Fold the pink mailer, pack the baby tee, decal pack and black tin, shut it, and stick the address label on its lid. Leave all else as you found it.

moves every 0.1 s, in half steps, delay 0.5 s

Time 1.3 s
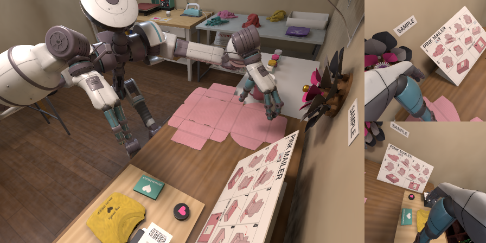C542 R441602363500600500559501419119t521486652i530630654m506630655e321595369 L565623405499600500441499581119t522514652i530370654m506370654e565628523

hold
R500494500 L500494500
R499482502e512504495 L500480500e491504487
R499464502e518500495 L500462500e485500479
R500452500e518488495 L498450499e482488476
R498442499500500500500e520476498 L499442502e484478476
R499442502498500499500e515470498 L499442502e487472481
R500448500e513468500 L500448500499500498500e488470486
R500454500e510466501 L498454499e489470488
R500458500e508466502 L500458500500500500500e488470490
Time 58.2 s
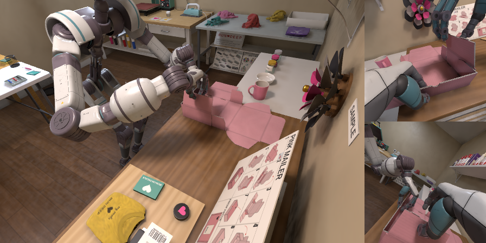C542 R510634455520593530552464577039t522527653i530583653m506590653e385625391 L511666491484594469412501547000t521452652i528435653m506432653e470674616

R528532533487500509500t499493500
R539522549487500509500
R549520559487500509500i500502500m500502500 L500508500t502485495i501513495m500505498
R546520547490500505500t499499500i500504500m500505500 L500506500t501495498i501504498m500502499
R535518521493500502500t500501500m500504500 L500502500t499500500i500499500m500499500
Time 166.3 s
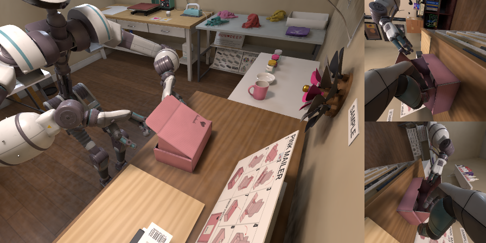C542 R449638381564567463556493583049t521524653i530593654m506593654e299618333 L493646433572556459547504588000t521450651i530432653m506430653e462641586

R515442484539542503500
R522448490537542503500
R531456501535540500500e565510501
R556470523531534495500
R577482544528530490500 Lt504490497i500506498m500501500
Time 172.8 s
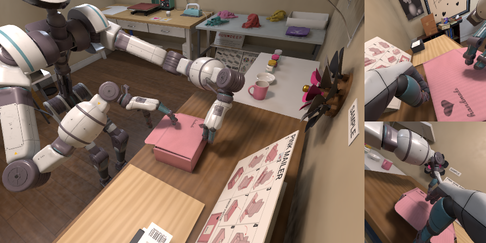C542 R466651417537593492590462480113t521492653i530626655m506626654e342656357 L518655397487599505534500594000t521449652i530435655m506437654e481623510

R525478485497500489500t500504501 Lt500498500
R530480484e516488494
R534482483500500500500t499509503e526482495
R536482484500500506500t499512503e537478496 Lt501498499
R538484484503500511500t499513504e544476499
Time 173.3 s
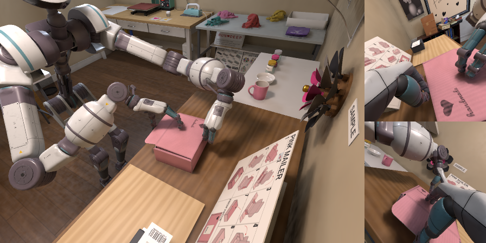C542 R472653415532594493592467479117t522488652i530626655m506626654e347655358 L519656397487599505534500594000t521449652i530435655m506437654e481624510

R539488482504500516500t499513503e551474498
R539490482505500518500t499511503e554472500
R538494484504500520500t499510502i500499500e555470504
R538498484504500522500t499508501i499498500
R531502488504500522500
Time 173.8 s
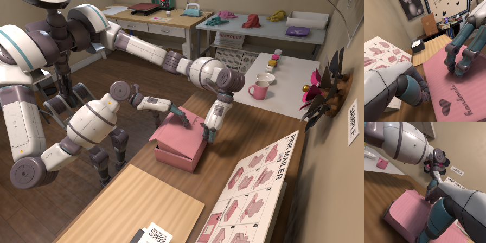C542 R479648411534594492591465479119t522485651i530626655m506626654e352652357 L519656397487599505533500594000t521449653i530434655m506436654e481623510

R523504492504500520500t499502500i500498501
R514504494506500516500t499495499i500497501
R509504497504500514500t496496498
Rt497493497
R503510497t499497498i501496501
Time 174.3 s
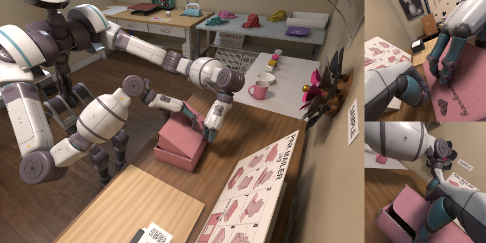C542 R488646408519598496596481478111t521494653i530626654m506626654e365645357 L519656397487599505534500594000t521449652i530435654m506437654e481623510

Rt499497499i501495501
R503510497t499498500
Rt499500500
Rt501507504
Rt501513506i501496501m500498500
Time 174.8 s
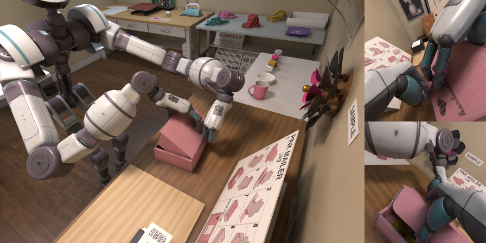C542 R491646407508600498597492478119t518486650i529627654m506626654e372641359 L519656397487599505533500594000t521449652i530434655m506437654e481623510

Rt501514505 L499498502
Rt499509502i500495501 L510490509496502499500
Rt499505501 L521476521492502500500
Rt498502501 L526458539484500499500
Rt499501500i500496501 L524446553475500499500
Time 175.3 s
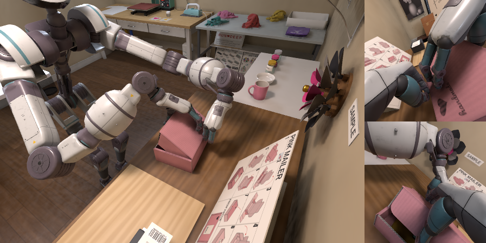C542 R491646407508600498597492478119t520481649i529625654m506626654e372641359 L519656397487599505534500594000t521449652i530434655m506437654e481623510

Ri500497501m500501500 L499440566465500500500
Rt499501500 L469436574458500502500
Ri500498501 L443436571464500502500
Rt500501501 L428438558474500503500e481538597
Rt500501501 L421452541487500502500e484522573
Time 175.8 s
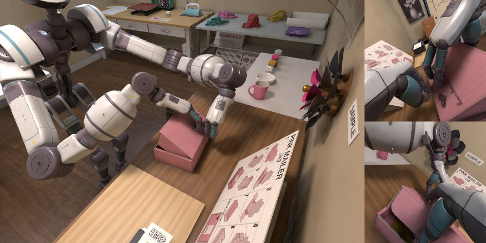C542 R491646406508600499597492478114t522490653i530625654m506624654e372641359 L522651400488599499534505594000t521449652i530434655m506436654e482623514

L422468531495500503500e488514555
R500508500501500504500i501497501 L437492521
R498512501500500506500t498505501i500495501m500499500 L457518516
R498514501500502508500t498507502i500492502m500498500 L471534512
R499516504502502509500i500493502 L477536508
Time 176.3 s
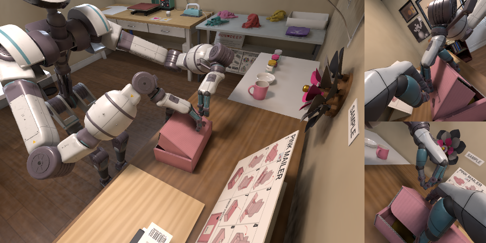C542 R491646407507600499597493478117t521488652i529626654m506625654e372641359 L513634416489595470534532589000t521449652i530434655m506437654e479634541

R497516503501502511500t499504501 L479538506
R497516503500500513500t500503501i500495501m500499500 L482538505t501496499i500504499m501500500
R499516502500500513500t499505501i500493502m500497501 L486536504t502489497i500508497m500502499
R500514500502500513500t500506502i500495501m500498501 L489530501t504484495i499512496m500505498
R500516500m500497501 L490532499i499513495
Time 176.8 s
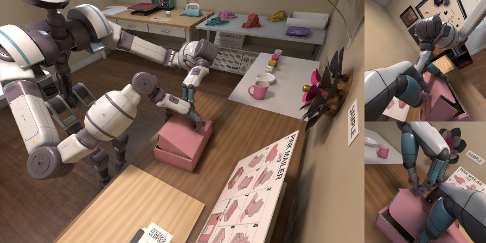C542 R490647407506600499597494477117t521488652i530627654m506625654e372642359 L499632422489594468533534588000t521449652i530434655m506437654e476638552

Rt500509503i500493502
R502516499502498509500
R502516499t500512503i500491502m500495501 Lt505488496
hold
L492526498
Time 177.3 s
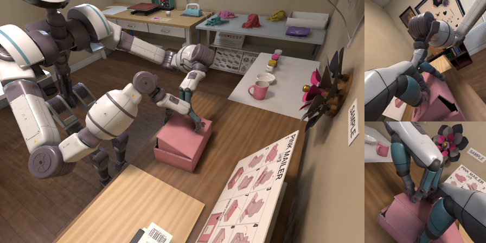C542 R490648407503600499597497476119t521486652i530627654m505627654e373641360 L496637424489594467533535588000t519447652i530434655m506436654e473641555

R502514499 L494522498i500512496
R502510499 L494516498m501504498
R501508498t500510503i500493502 L496510499t504489496i500511496
R502506499t500508502i500494502m501497501 L496506499t504491497i500509496
R503506497501500504500t500506502i500495502 L496504501
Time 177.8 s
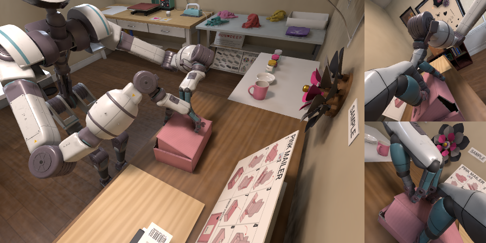C542 R489647407502600499597498476119t522486652i529628654m505628654e373641360 L496637424489594466532535588000t518446652i529435655m505436654e473642555

R504506495499498502500 Lt504489496i500510496
R506506495500498500500t499509502i500494501m500497500 Lt504487496i500512496m500505498
R506508493501498498500t499508502i500495501m500498500 Lt504487495i500512495
R506508493t499511503i500493501m500498500 Lt504489496i500511496m501504498
Lt503493498i500508497m501502499
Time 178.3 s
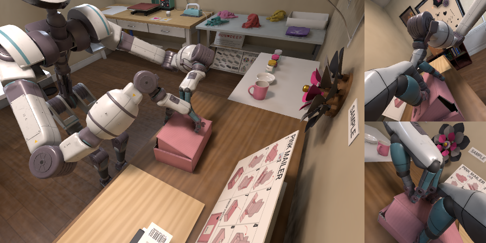C542 R489647407501600500597499477119t522486652i529627654m505627654e374641360 L496637424488594467533535588000t519446652i529435655m506436654e473641555

Rt498511503i500496501 Lt503490496i499509496m501503498
Rt498509503i500498501m500501501 Lt503489496i499510496m500504498
Rt498511503i500496501m500500501
Rt498512503m500499500 Lt504485495i499512495m500505497
R505508497500500500500 Lt504486495
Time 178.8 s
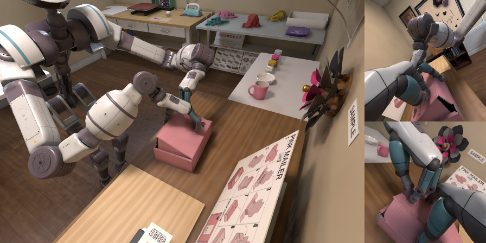C542 R490647407504600499597496477118t524485651i530624655m506624654e373641359 L496636424488594468533534588000t519446652i530435655m505437654e473641555

R506506495499500498500 L499508498
R506504495499498496500 Lt504488496i500511496m501504498
R506504495t499508502i500497501m500501500
R508506494t499506502i500499500
R512508493t499505502i500501500m500502500 Lt503489496i499510496
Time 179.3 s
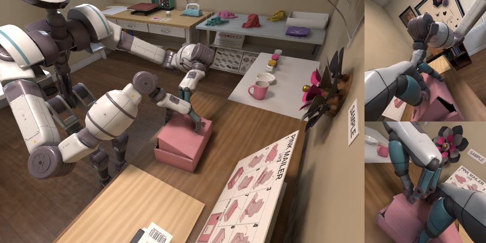C542 R490647407504600499597496477116t523486652i530623655m506623655e373641359 L495636424488594468533534588000t519446652i530435655m506437654e473641555

R512508493500500500500t498506502
R510508495499500502500t499509502i500499500 Lm500504498
Rt499511503i500497501m500499500
Li500510496
Rt500509503
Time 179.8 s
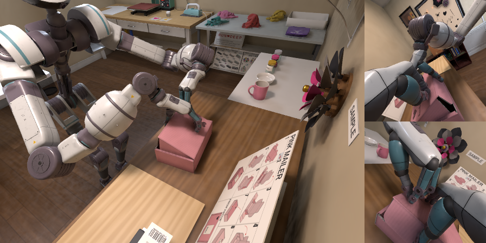C542 R491647406506600499597494478116t523485652i530621656m506623655e372642359 L496636424488594468533534588000t520446652i530435655m506437654e473641555

Rt500506502i500499500
Rt500505502m500501500
L496510499
Lt503488496
Rt500507502
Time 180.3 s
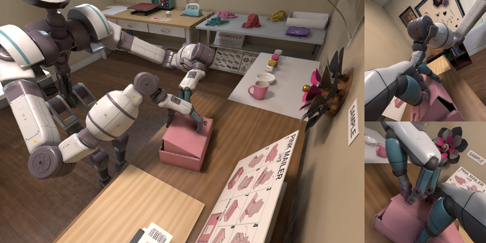C542 R492647406505600499597495478115t521488652i530622655m506624655e373641359 L496636424488594467533535588000t519446652i530436655m506437654e473641555

Lt503492497i499508497m500503499
Lt502499499i500503499m500501500
Rt500505502i499500500 Lt502501500i500501500m499500500
hold
Lt502495498i500504498m500501499
Rt500510503i500497501m500499500 L499502502t503488496i500509496m501504498
L505492506t504484494i500511495m501505497
Rt500508502i500498500 L525486506506498500500m501505498
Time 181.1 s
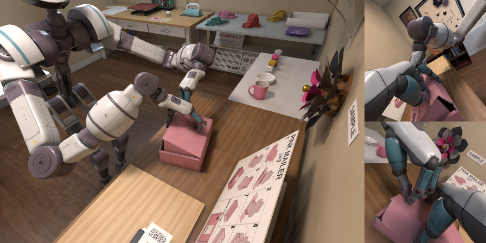C542 R492647406505600499597494478115t521487652i530622655m506624655e373641359 L496636424488594467533535588000t519448652i530435655m506437654e473641555

Rt501504501m499500500 L554486500515494500500i498511496
Rt501503501i500498500 L581496487523490499500
Rt501502501i500499501m500501500 L599510476532486497500
Rt501502500 L606520467535484496500t504485495
Rt501501500i500499500 L605524465535484496500
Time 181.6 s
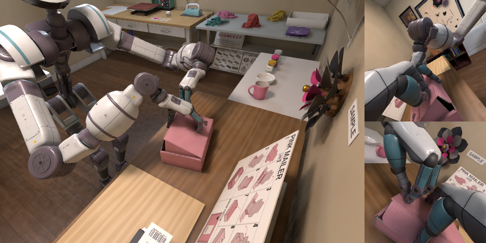C542 R492647405505600499597494478113t521490653i530624655m506624655e373641359 L496635425488594468533534588000t520446652i531436654m506437654e474640555

L583532452528488498500t503493498i500506497m500502499
Ri500499500 L554540433520496502500t502501500i501501499m499499500
Rt500502501 L522548421511502505500i501501500e502478404
R500504500501498502500i500499500 L501548421505504506500
R501502502501494504500 L490544436501504502500
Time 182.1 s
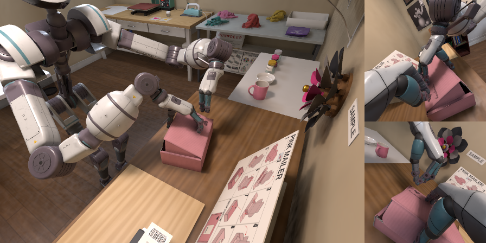C542 R492647405506600498597494478115t521489652i530624655m506625654e373641359 L519636421491599490524512596000t519446652i530436655m506437654e482629542

R501498504502490507500 L482534457
R503496505502488507500t500506502i500497501m500499500 L481528473m501501500
R503496505502488507500t500508502i500495501m500498500 L482530484i500501499
R503498503502490507500 L486528490500500500500
R506502500502492509500t499508502i501495501m500497500 L490524493
